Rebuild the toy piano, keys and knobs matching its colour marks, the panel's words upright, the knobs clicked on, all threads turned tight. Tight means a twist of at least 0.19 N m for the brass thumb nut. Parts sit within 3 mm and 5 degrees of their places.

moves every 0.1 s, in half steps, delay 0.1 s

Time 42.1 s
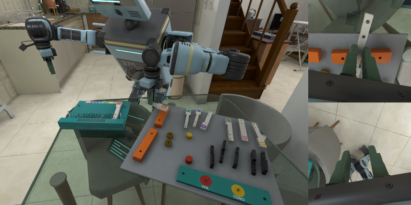C534 R365590454500600500438500579032e338551524 L499600400500600500545500589011e575553394

L471500501500462500500
L469500502500462500500
L469500502500462500500
L471500501500462500500
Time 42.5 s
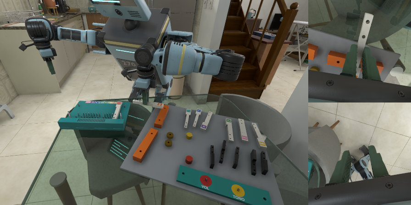C534 R365590454500600500438500579032e338551524 L491600400500600500514500599011e568552391

L470500499498462501500e473488490
L471500501498462501500
L471500501500462500500
L470500499500462500500
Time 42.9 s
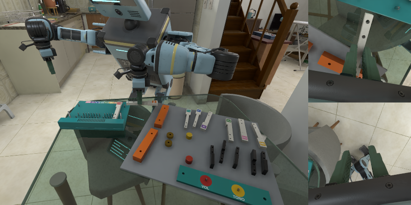C534 R365590454500600500438500579032e338551524 L485600400499600500485500599011e561550389

L470500499500462500500
L471500501500462500500
L469500502500464500500
L468500500500462500500
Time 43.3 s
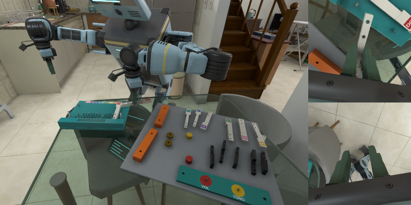C534 R365590454500600500438500579032e338551524 L478600401499600500457500590011e554550387

L471500501500462500500e471490495
L471500501500462500500
L471498501498462501500
L470500499500462500500
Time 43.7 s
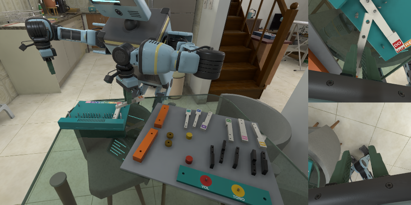C534 R365590454500600500438500579032e338551524 L471600401499600500433500574011e548548386

L471500501500462500500
L471500501500462500500
L471500501500464500500
L468500500501462502500
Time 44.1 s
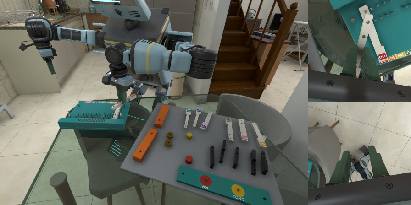C534 R365590454500600500438500579032e338551524 L465600401500600500415500552011e541548386

L468500500499462503500
L471500501500462500500e471486501
L471502501500464500500e469488502
L471504501500464500500
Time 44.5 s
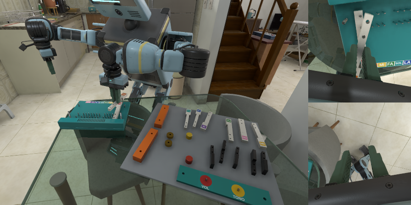C534 R365590454500600500438500579032e338551524 L459600401499600500404499529011e535546386

L473512500500466500500
L477518501500470500500
L485528501500478500500
L492534501500488500500
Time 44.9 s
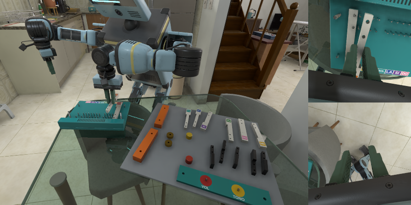C534 R365590454500600500438500579032e338551524 L454603402499600500400499505011e530548386

L496522499
L498508501
L500500500
hold
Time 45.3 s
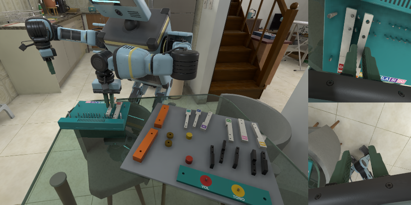C534 R365590454500600500438500579032e338551524 L453607402499600500400499501011e529549385

hold
hold
L500506500
L500510500
L501512502
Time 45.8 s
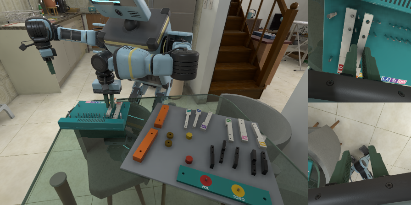C534 R365590454500600500438500579032e338551524 L453609402499600500400499501011e529550385

L501512502
L500512500
L500512500
L500514500
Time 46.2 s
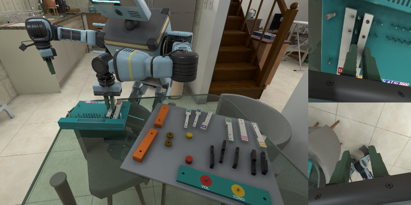C534 R365590454500600500438500579032e338551524 L453612402499600500400499501011e529551385

L500512500
L500508500
L500502500
hold
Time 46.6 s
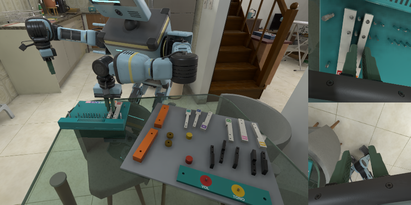C534 R365590454500600500438500579032e338551524 L453613402499600500400499501011e529552385

hold
L500500500498500501510
L500500500498500501504
hold
hold
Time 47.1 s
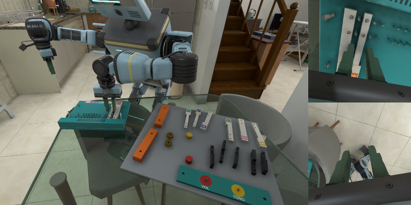C534 R365590454500600500438500579032e338551524 L453613402499600499400499502015e529552385

L500490500
L500472500
L516460497
L546458491502502499500
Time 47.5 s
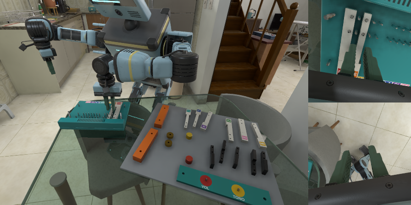C534 R365590454500600500438500579032e338551524 L453609402499600499400499502015e530550385

L575466484502504499517
L595482482e601488507
L605492480500504500500
L605498480500504500500
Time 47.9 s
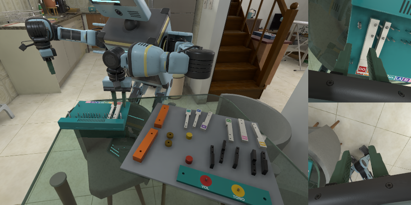C534 R365589453500600500438500579032e338550524 L471603398498600500400499504032e551547387

L605502480502504499500
L604500478502504499500
L607500480499504498500
L607500480499504498500
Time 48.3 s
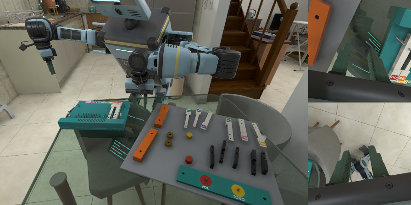C534 R365590454500600500438500579032e338550525 L494603393498600500400498507032e575551395

L605500480500504500500
L604500478500504500500
L604500478501504497500
L604500478501504497500
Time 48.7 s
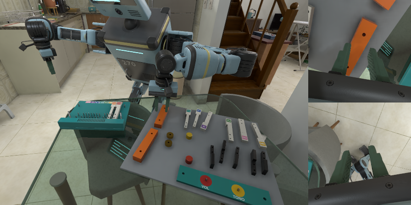C534 R365590454500600500438500579032e338550525 L517603388498600500401499510032e595554409

L605500480500504500500
L605500480500504500500
L605500480499504498500
L604500478499504498500e539514567
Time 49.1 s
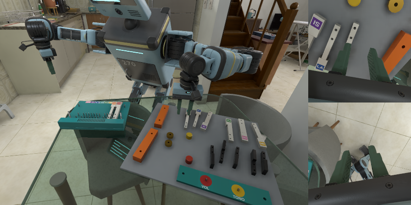C534 R365590454500600500438500579032e338550525 L543603383499600500401499513032e608557425

L604500478500504500500e533516561
Re497504499 L604500478500504500500e527516556
L604500478499504498500e522510549
L604500478499504498500e518508542
